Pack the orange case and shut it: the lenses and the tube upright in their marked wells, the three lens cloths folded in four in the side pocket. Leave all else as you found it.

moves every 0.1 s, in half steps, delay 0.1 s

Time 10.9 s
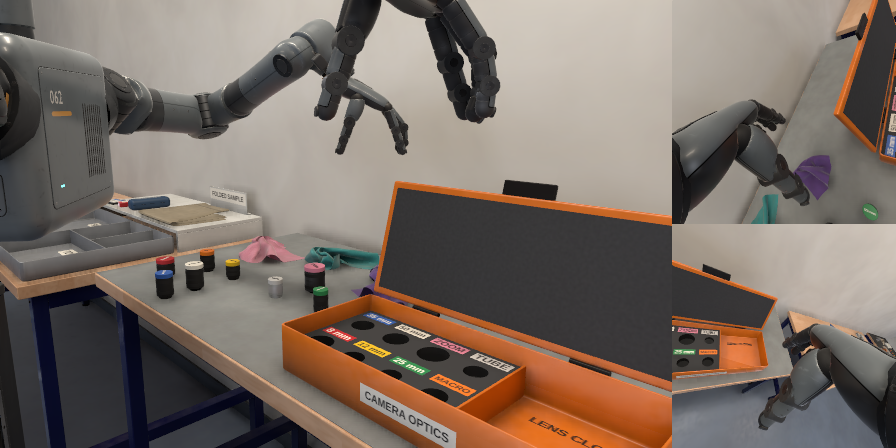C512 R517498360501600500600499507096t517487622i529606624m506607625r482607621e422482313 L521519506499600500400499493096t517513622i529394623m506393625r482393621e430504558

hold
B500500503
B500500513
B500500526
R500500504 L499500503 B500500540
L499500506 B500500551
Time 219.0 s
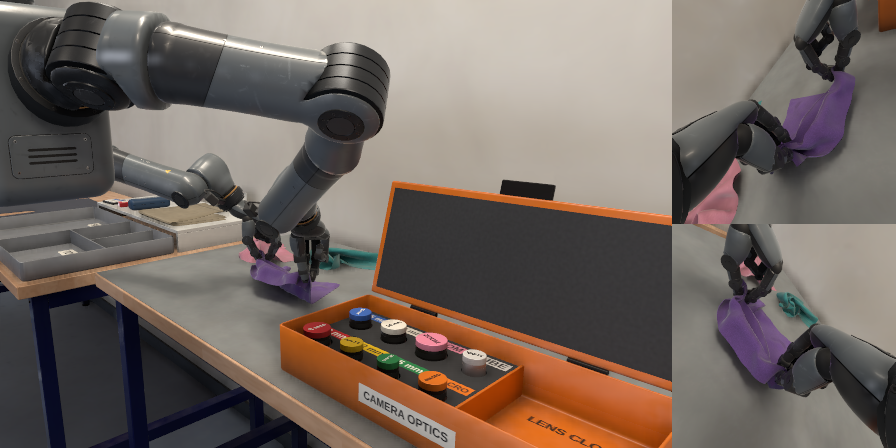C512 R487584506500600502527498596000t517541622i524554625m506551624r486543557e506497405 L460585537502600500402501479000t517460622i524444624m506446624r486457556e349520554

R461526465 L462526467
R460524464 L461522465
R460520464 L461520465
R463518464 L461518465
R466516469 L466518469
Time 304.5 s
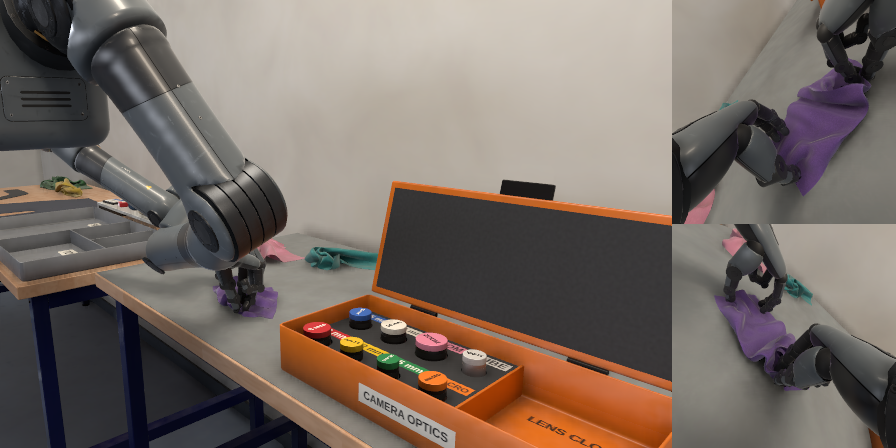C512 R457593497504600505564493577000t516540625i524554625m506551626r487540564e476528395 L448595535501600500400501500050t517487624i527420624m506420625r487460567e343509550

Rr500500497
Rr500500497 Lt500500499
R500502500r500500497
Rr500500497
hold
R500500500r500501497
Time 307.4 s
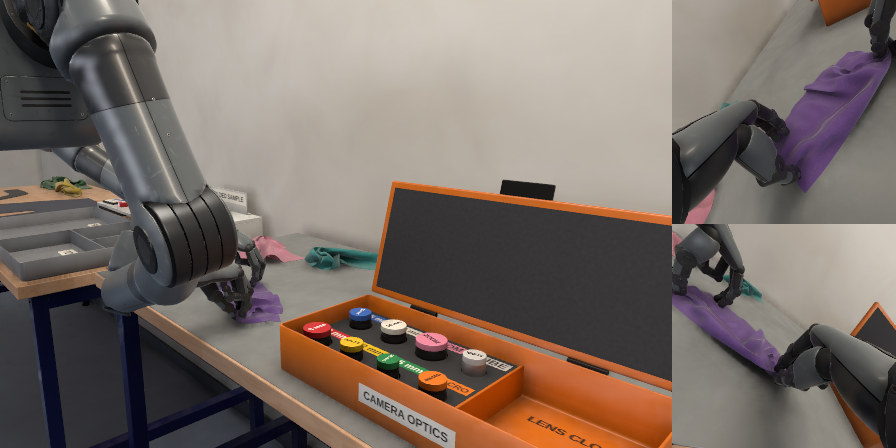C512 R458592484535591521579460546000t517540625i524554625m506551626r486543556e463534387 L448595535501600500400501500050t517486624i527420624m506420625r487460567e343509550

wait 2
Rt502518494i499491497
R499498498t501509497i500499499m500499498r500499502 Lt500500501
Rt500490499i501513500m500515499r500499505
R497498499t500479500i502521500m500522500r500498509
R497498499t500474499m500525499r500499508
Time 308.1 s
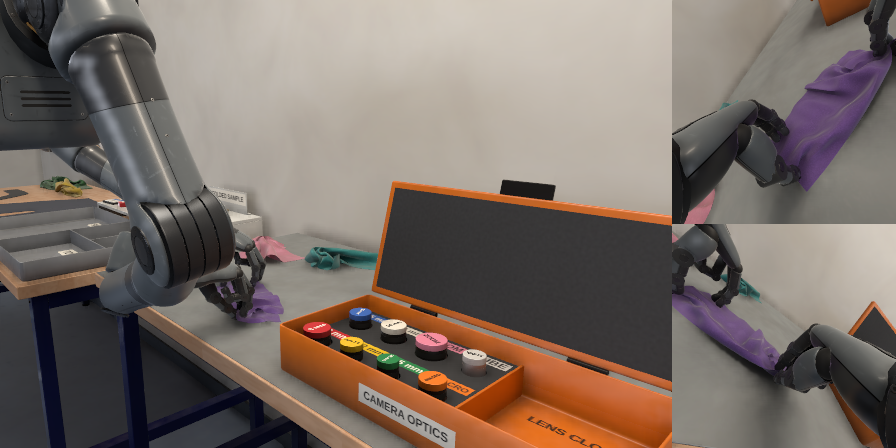C512 R458592484535591521579459546013t517534624i525564625m506563625r487541561e463534387 L448595535501600500400501500050t517486624i527420624m506420625r487460567e343509550

R496496498t500482499i501514499m500515499
Rt500492499
R499498498r500500501
Ri500501500 Lt500500499
hold
hold
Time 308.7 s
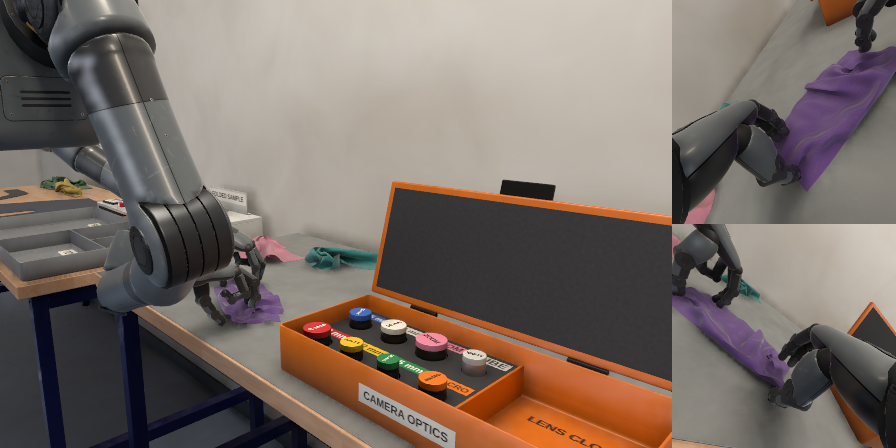C512 R457591484535591521579459546046t517516624i526578625m506578624r487541567e462534387 L448595535501600500400501500050t517486623i527420624m506420625r487460567e343509550

hold
R498492497500498500500
R495484496498496501500 Lt500500501
R492476495498494501500
R494470494498492504500
R503466501496486505500
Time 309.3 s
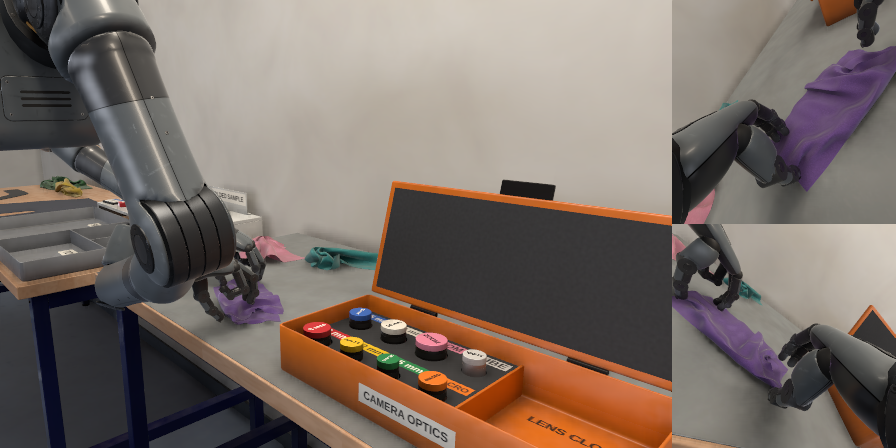C512 R456587483533592521578461549046t517516624i526578625m506578624r487541567e464532384 L448595535501600500400501500050t517486624i527420624m506420625r487460567e343509550

R515466512494478506500e543474494
R528476525493474507500e555468500
R538488533493472507500
R543494537493472507500
R544496536493472507500
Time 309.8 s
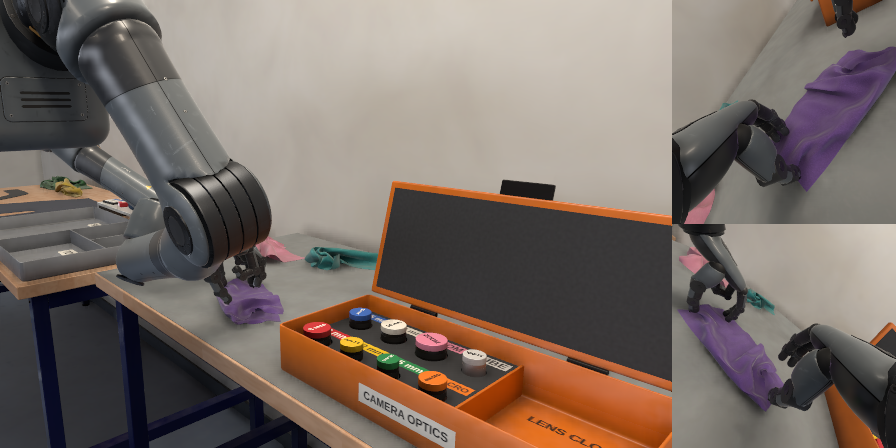C512 R462582488523595521567469567046t517516624i526578625m506578624r487541567e477524384 L448595535501600500400501500050t517486624i527420624m506420625r487460567e343509550

R544494536493472507500
R543494534493474507500
R539494532494476506500e541462516
R531496526496480505500e534466516
R522496519498486504500
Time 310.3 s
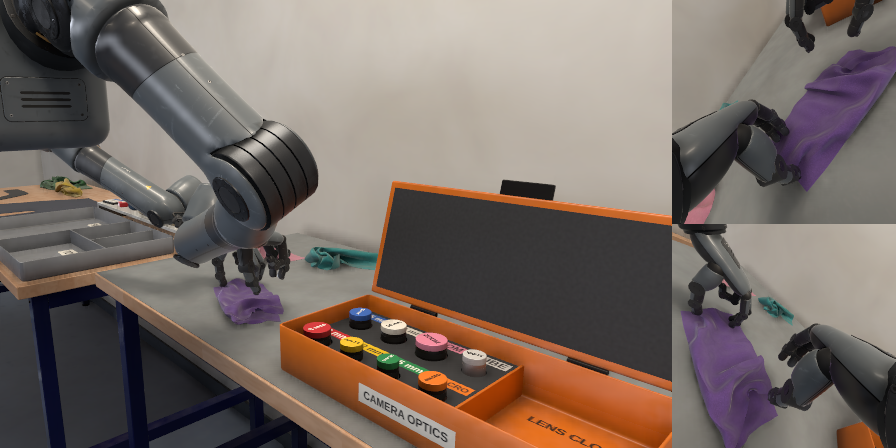C512 R472580497513597519551477583046t517516624i526578625m506578624r487541567e488514388 L448595535501600500400501500050t517486624i527420624m506420625r487460567e343509550

R515498512497490502500
R509498506498494501500
Lt500500499
hold
hold
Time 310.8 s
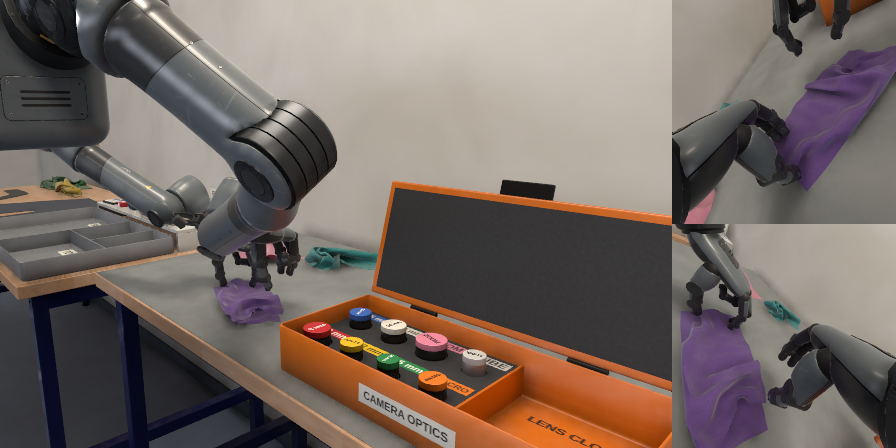C512 R475580500510598518545479587046t517516624i526578625m506578624r487541567e490512389 L448595535501600500400501500050t517486623i527420624m506420625r487460567e343509550

R496502498498504501500
R492506495497510502500
R487508494495514503500
R483510492494518506500
R481514489493524507500
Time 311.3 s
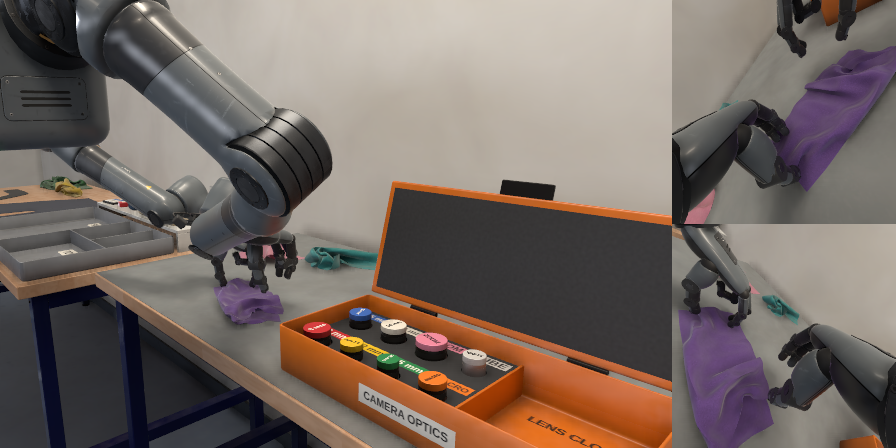C512 R473582498508599514554483582046t517516624i526578625m506578624r487541567e488515390 L448595535501600500400501500050t517486623i527420624m506420625r487460567e343509550

R478516488491528508500
R478516488490530506500
R477516486490530506500e477530520
R481514489492526505500
R485512491492522505500
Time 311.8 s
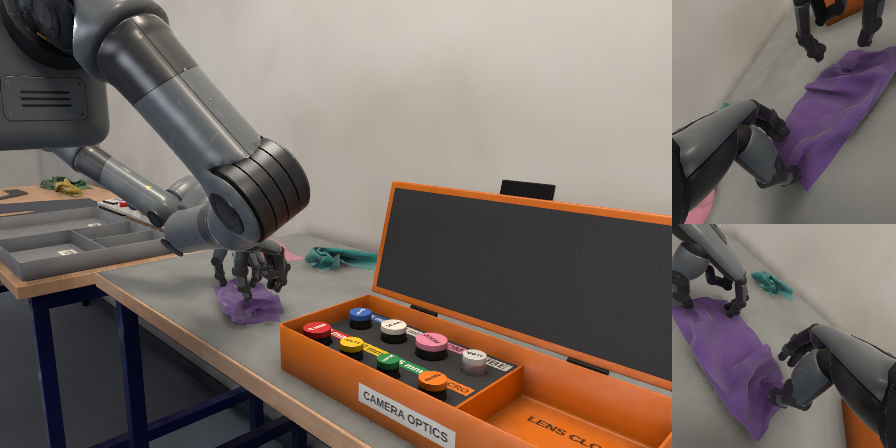C512 R467586495504600505575494566046t517516624i526578625m506578624r487541567e481523394 L448595535501600500400501500050t517486623i527420624m506420625r487460567e343509550

R488510493493516504500
R490506495498510504500
R495502496498506501500
R497500499
hold
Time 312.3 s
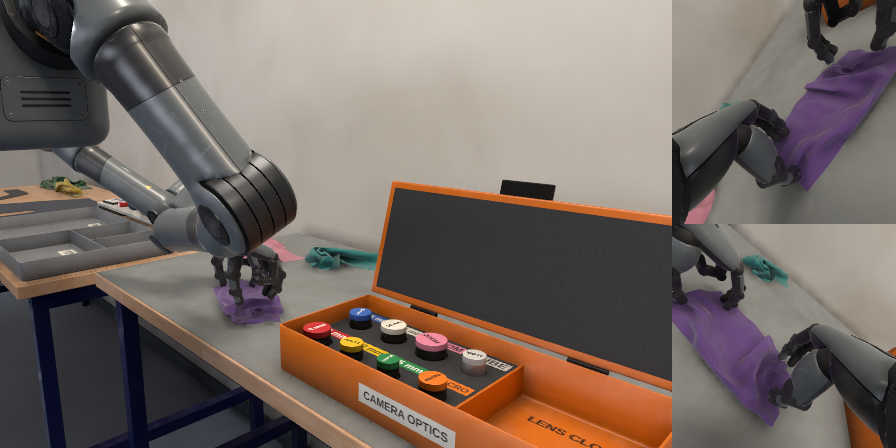C512 R465587493502600501581498559046t517516624i526578625m506578624r487541567e478526395 L448595535501600500400501500050t517486623i527420624m506420625r487460567e343509550

hold
R500504500
R500506500
R500510500
R502514499
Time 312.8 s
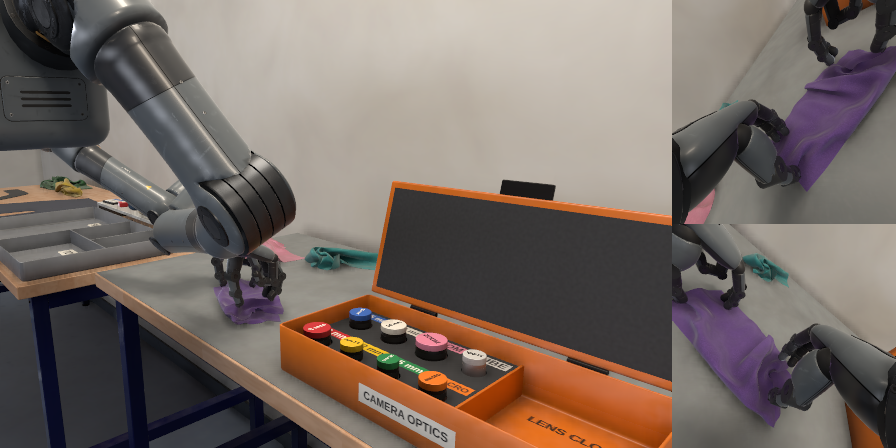C512 R465589493502600501580498559046t517516624i526578625m506578624r487541567e478526395 L448595535501600500400501500050t517486623i527420624m506420625r487460567e343509550

R502518499
R500518500
R498518501
R500516500
R500512500
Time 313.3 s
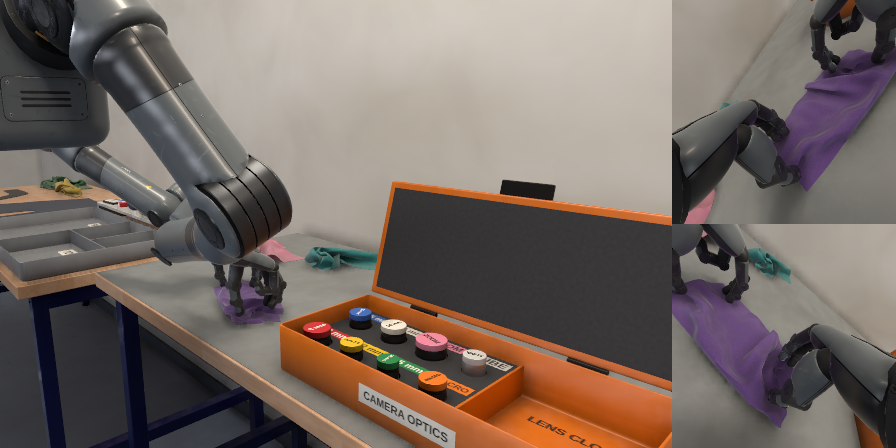C512 R465593493502600501581498559046t517516624i526578625m506578624r487541567e477527396 L448595535501600500400501500050t517486623i527420624m506420625r487460567e343509550

R500508500
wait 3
R500502500
hold
R499504498
hold
hold
R501502497500502500500t501496500i500503500m500504500
R501502494500506500500t501495500
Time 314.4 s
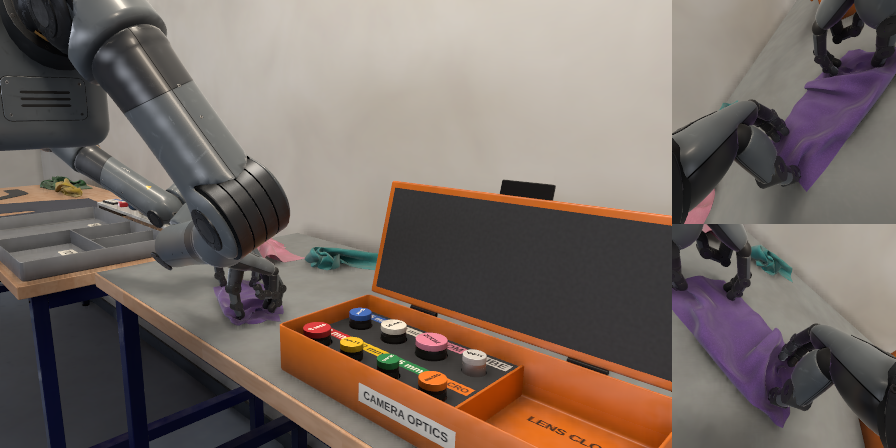C512 R465594493502600501581498559046t517516623i526578625m506579624r487541567e476528396 L448595535501600500400501500050t517486623i527420624m506420625r487460567e343509550

R499502491500510500500t500494500i500503500m500503500e497502499
R497502488500512500500t500495500
R498502482500516500500t500495500
R497502481500520500500
R499502479500520500500t499497500
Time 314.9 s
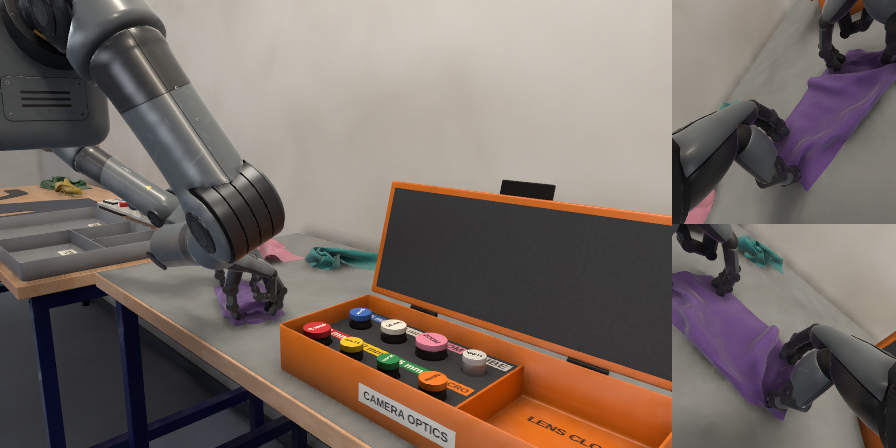C512 R465595490501600501587498550053t518512623i527581625m506581624r487541567e475528395 L448595535501600500400501500050t517486623i527420624m506420625r487460567e343509550

R500502481500520500500
R498502482499518498500
R497502485499514498500
R500502488502510499500t499500500
R500502493502508499500
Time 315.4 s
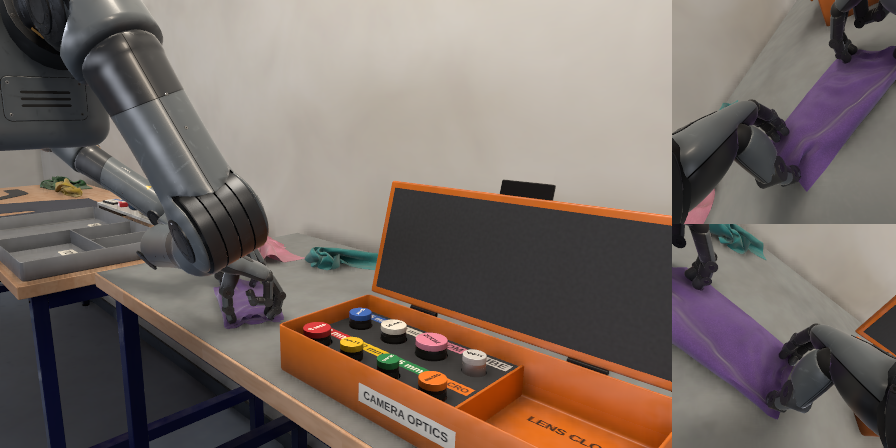C512 R464595486502600501594498535054t517511623i527581625m506581624r487541567e470531393 L448595535501600500400501500050t517486623i527420624m506420625r487460567e343509550

hold
R501502497t498500500 Lt500500501
Rt498500501
hold
Rt498501500
Rt498498500i500503500m500502500
R501496497t498491499i501508500m500508500 L500496500
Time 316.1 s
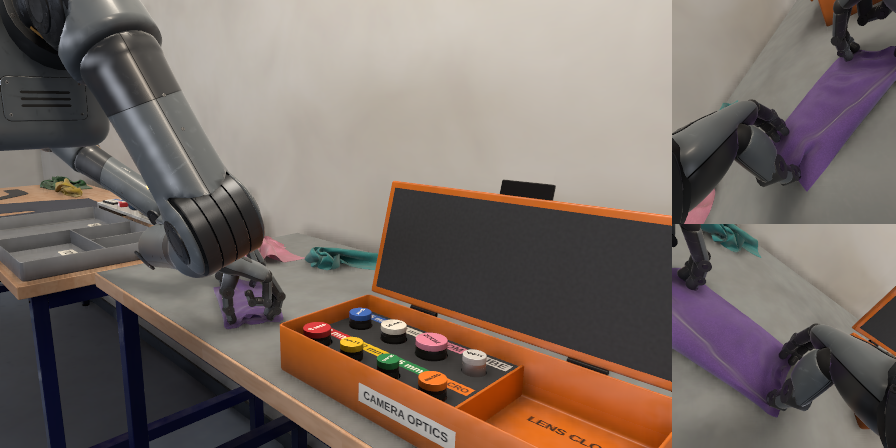C512 R464594485502600501594498533053t517512624i527581625m506582624r487541567e470531393 L448595535501600500400501500050t517486624i527420624m506420625r487460567e343509550

R502486499t498483499i501513500m500513500 L500492500
R500472500t499478498i501515500m500515500e510494501 L500488500
R498460501t501487499 L500484500
R496460505500490500500t502497500 L500478500
R494468509500478500500t502503501 L500472500e498480511
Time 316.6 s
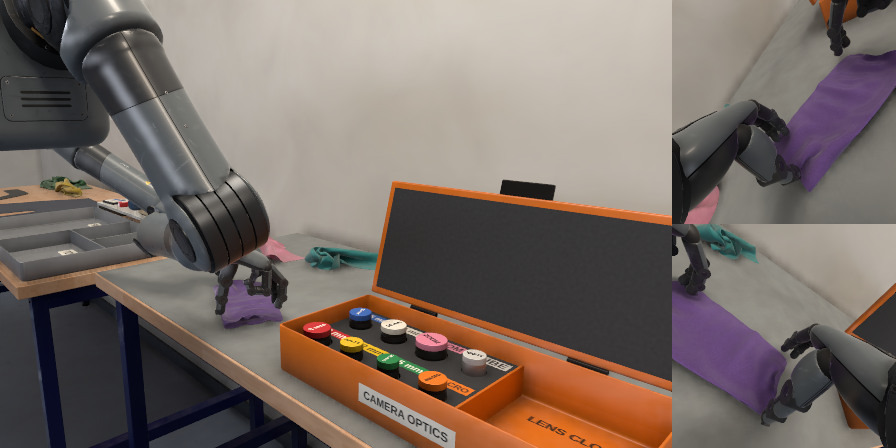C512 R464587485502600501593498536091t516491623i528599625m506598624r487541567e472530392 L448592535501600500400501500050t517486624i527420624m506420625r487460567e343507551

R489478512500470500500t501503501 L498472504e496478512
R489488512500468500500 L494474506501500497500e492478510
R489494512500466500500 L490478511501502497500e487478509
R487496513500466500500 L489480516501502497500
R487496513500466500500 L487484520
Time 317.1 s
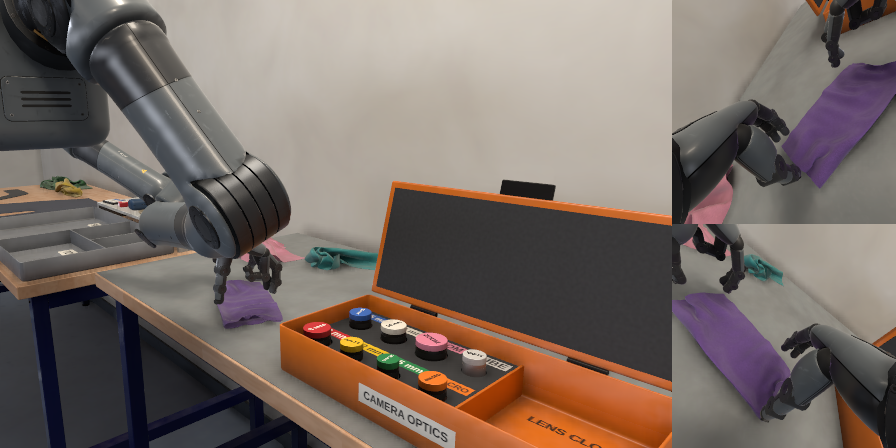C512 R461584489502600501579498562088t517494624i528599625m506599624r487541567e478525391 L446585538503600500400503501050t517486624i527420624m506420625r487460567e340501553

R487494513500466500500 L485488521500502496500
R489494512500466500500 L484492522
R487496513502468499500e525476503 L484494522500500496500
R488496515502468499500 L484494522500500496500
R487496513500466500500 L484494522
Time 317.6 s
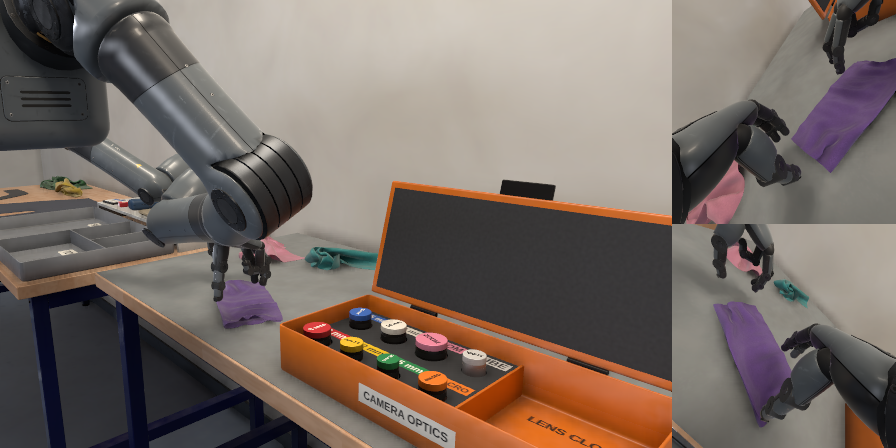C512 R457582493502600502556497583088t517494624i528599625m506599624r487541567e484520392 L442582544507600500400507501050t517486624i527420624m506420625r487460567e335497554

R489494512501466502500 L485494524501502497500
R489494512501466502500 L484492522500502496500
R489496512500468500500 L484494522500502496500
R489494512500468500500 L484492522
R487494513500466500500 L484492522501502497500
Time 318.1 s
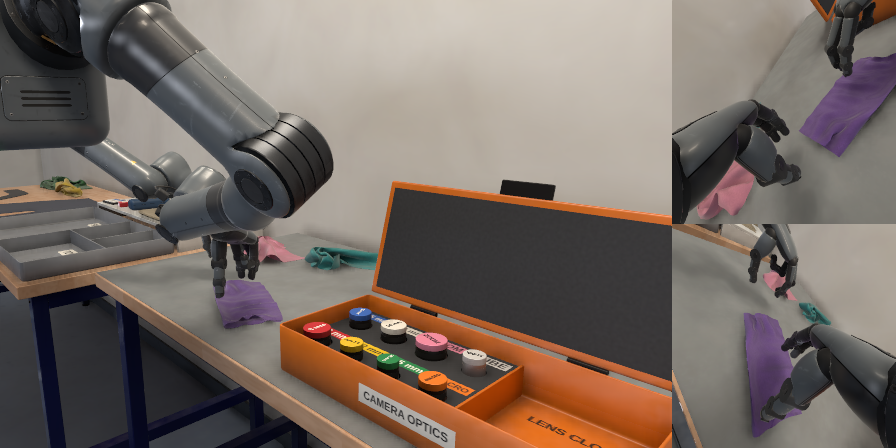C512 R454581496501600503528497596088t517494624i528599625m506599624r487541567e490514394 L438580550510600500401510503050t517486624i527420624m506420625r487460567e331491554

R487496513501466502500 L484492522500502496500
R490500514500468500500e524476523 L484494522
R488502515500468500500e523476528 L484494522500500496500
R484508515500466500500 L485492521
R482512516498466501500 L484492522501502497500
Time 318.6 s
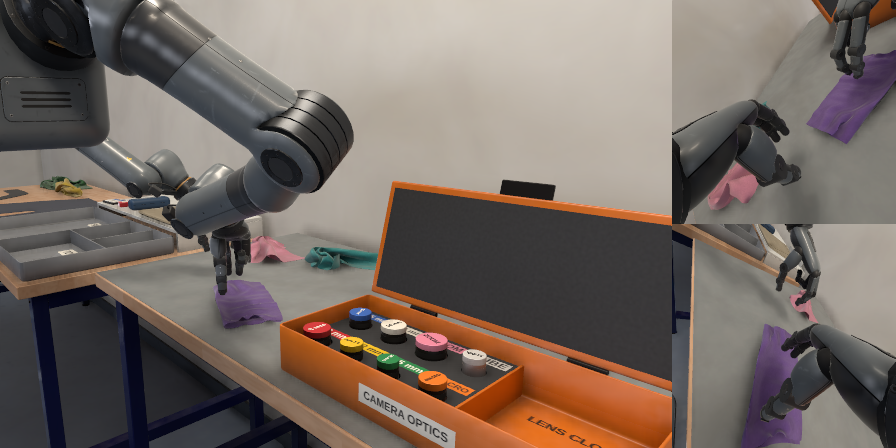C512 R450581500500600503496497600088t517494624i528599625m506599624r487541567e495508400 L434579556514599499401514503050t517486624i527420624m506420625r487460567e328487555

R480516517498466501500 L484492522500502496500
R482516516498468501500 L485494524500502496500
R484516515500472500500 L487494520
R487512513500476500500 L487494518501500497500
R491508508500480500500 L490496511
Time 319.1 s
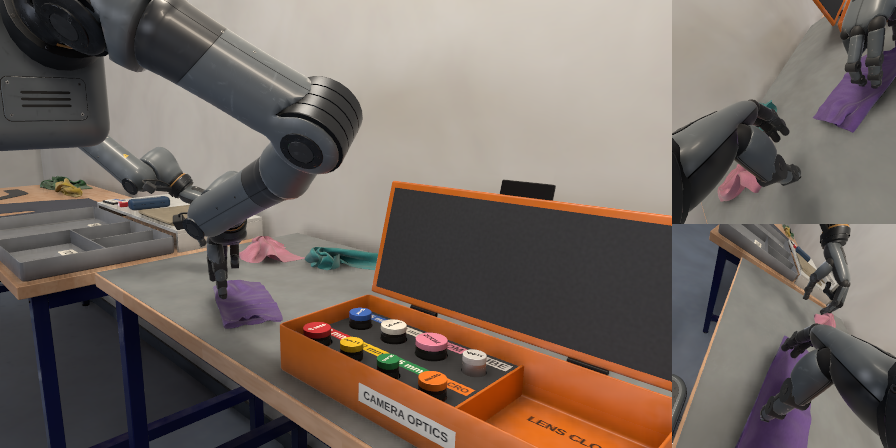C512 R446585504500600502471498596088t517494624i528599625m506599624r487541567e498505408 L430577561516599499401516505050t517486624i527420624m506420625r487460567e327482555

R492506505500486500500 L493498507
R495504503500492500500 L496498505
hold
L500500500
hold
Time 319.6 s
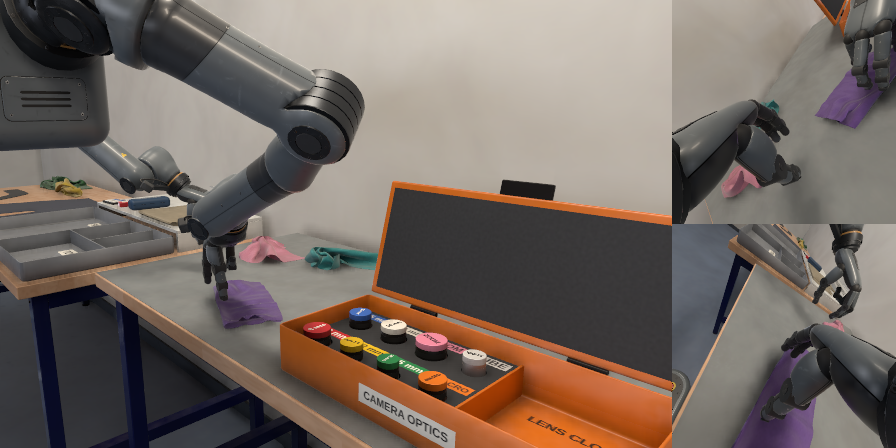C512 R445586505499600502462498593088t517494624i528599625m506599624r487541567e499503413 L429576563517599499402517505050t517486624i527420624m506420625r487460567e326481555

hold
R500502500
R500506500
R500510500
R499514498
R497518499
R497522499
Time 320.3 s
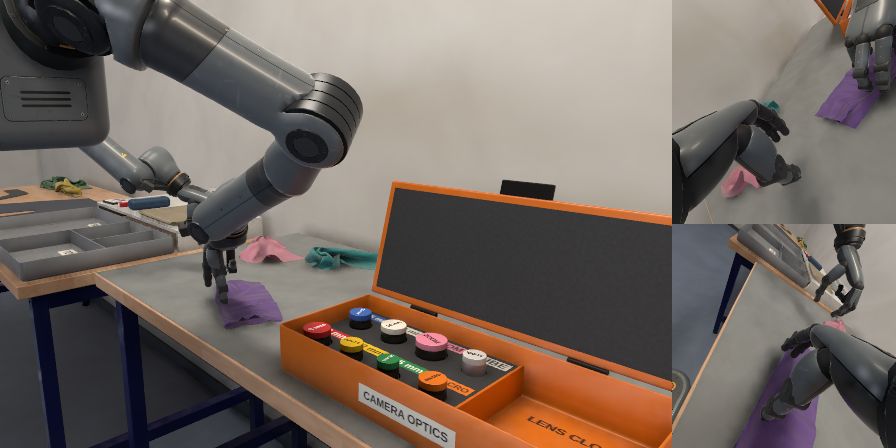C512 R445589505499600502462498593088t517494624i528599625m506599624r487541567e498505413 L429576563517599499402517505050t517486624i527420624m506420625r487460567e326481555

R500522500
R500518500
R500514500
R500510500
hold
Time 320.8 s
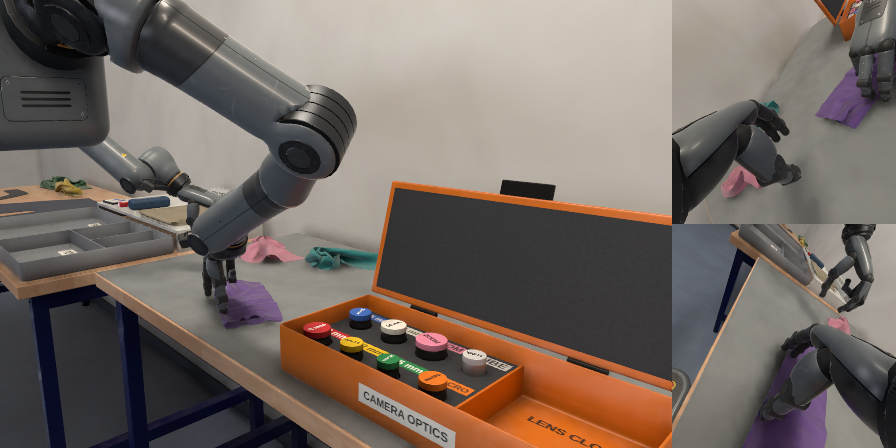C512 R444594505499600502462498593088t517494624i528599625m506599624r487541567e496508413 L429576563517599499402517505050t517486624i527420624m506420625r487460567e326481555

R502502499
hold
hold
R500502500
hold
hold
